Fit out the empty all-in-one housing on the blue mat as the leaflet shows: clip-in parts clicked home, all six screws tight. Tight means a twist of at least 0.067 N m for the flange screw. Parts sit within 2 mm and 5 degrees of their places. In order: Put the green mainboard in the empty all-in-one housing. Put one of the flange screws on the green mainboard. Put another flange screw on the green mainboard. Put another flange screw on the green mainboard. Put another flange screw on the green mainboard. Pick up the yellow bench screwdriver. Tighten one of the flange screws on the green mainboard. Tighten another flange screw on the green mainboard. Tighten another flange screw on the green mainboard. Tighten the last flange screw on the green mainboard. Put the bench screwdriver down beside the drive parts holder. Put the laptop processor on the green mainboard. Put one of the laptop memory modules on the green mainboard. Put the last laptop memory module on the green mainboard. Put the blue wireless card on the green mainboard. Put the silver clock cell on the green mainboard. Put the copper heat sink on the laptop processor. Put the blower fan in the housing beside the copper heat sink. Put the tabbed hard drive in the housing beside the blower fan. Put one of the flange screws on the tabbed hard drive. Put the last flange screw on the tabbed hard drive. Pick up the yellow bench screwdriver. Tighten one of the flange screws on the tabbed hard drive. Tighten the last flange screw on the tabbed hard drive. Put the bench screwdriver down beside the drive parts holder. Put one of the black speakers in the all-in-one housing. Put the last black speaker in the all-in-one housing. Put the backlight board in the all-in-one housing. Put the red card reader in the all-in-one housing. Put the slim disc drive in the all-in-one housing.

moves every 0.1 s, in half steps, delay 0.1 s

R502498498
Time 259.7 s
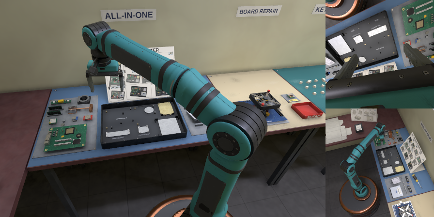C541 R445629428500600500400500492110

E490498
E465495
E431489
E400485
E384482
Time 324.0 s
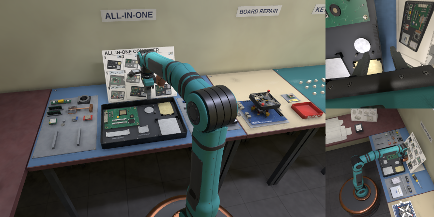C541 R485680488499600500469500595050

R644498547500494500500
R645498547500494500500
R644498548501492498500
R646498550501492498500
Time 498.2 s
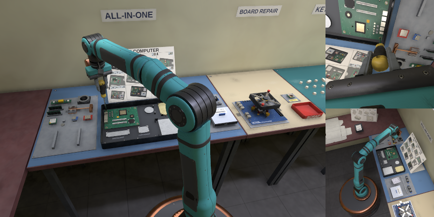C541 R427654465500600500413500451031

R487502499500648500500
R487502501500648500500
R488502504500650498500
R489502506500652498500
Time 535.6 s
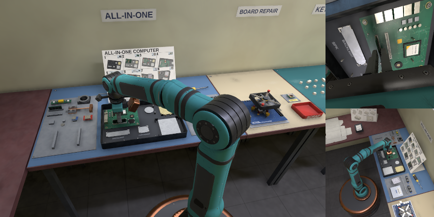C541 R449688444500600500479500598009

R500480498
R496464499500500500506
R472452506
R442452514
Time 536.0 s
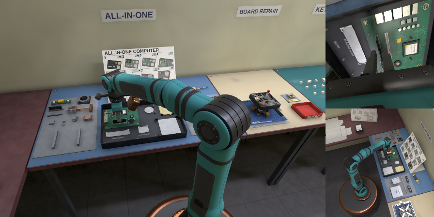C541 R448685444500600500479500598015

R407462525
R378476533
R363486536
R355494538
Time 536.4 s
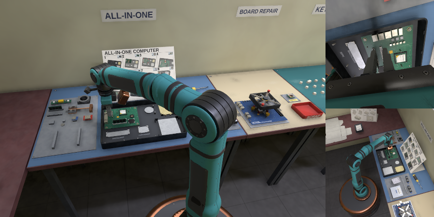C541 R434680448500600500479500598015

R353496538
R353498538
R353498538
R353498538
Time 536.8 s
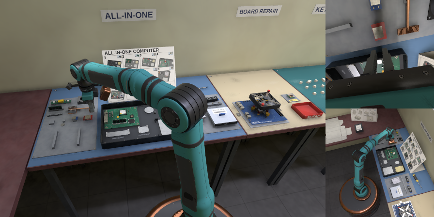C541 R410679454501600500479501598015

R353498538
R353498538
R353498538502502502500
R355498536
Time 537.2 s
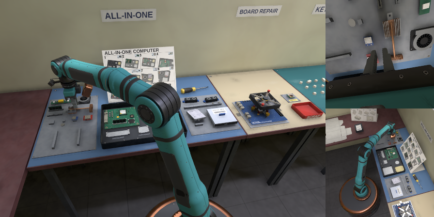C541 R387679461501600499479501598015

R363502536
R375506533
R394512527
R416518521
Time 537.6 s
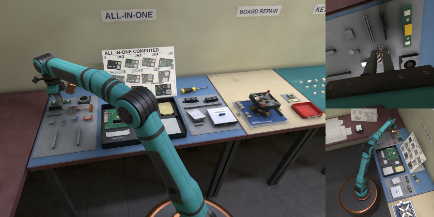C541 R365680467500600500480500598015

R444522513
R466522507
R485516503
hold
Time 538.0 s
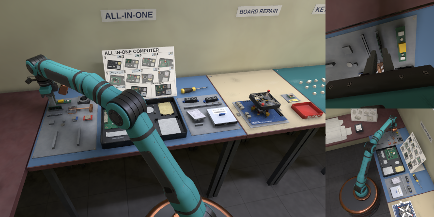C541 R356684469500600500480500598015

hold
hold
R502504498
R503512496
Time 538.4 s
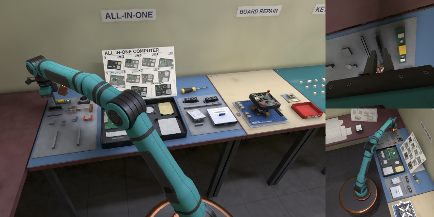C541 R355685469500600500480500598015

R503520496500498500500
R503524496
R503522496
R502520498
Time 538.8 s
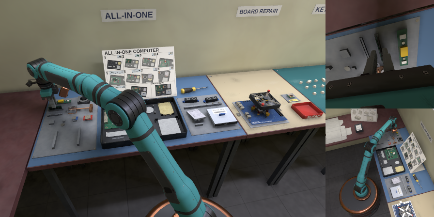C541 R355688469500600500479500598015

R502514498
R502510498
hold
hold
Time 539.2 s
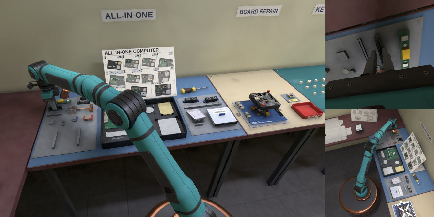C541 R356691469500600500479500598015

hold
R500496498500500500485
hold
hold
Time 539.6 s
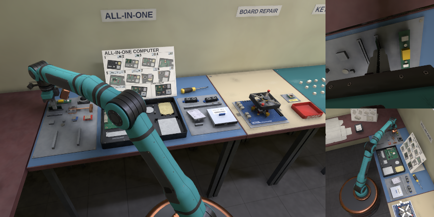C541 R355691469500600500479500598003

hold
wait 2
R502482498
R502464498
R502438498
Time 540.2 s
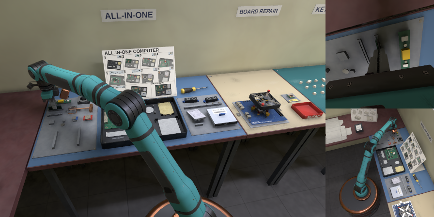C541 R355691469500600500479500598002

R507422497
R526422493
R554432487
R588450480
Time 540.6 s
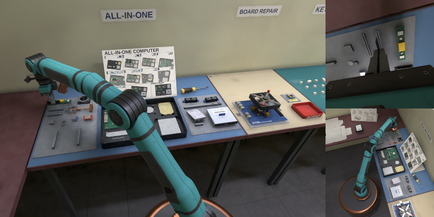C541 R357680469500600500479500598002

R614466474
R631482471
R639490471
R644494470
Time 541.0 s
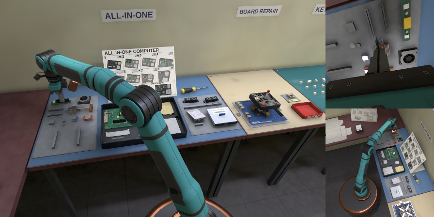C541 R374675465500600500479500598002

R644496468
R644496468
R644496468
R644496468
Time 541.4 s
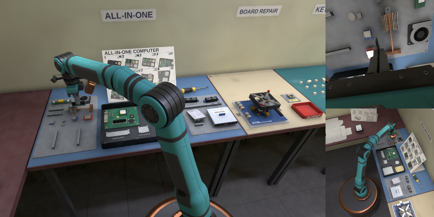C541 R396675460499600500479500598002

R644498468
R644498468
R644498470
R642498469
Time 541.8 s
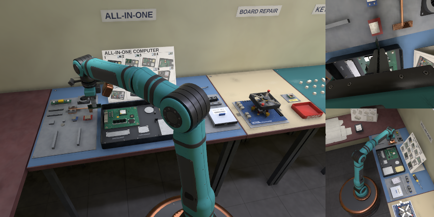C541 R419675456499600500479500598002

R637502470
R625512472
R607522476
R576538482
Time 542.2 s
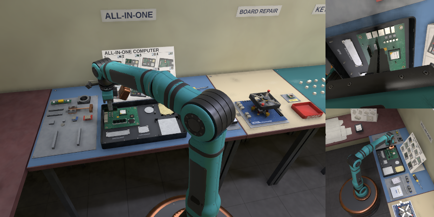C541 R440676451499600500479500598002

R545546489
R522546494
R511536496
R505520497
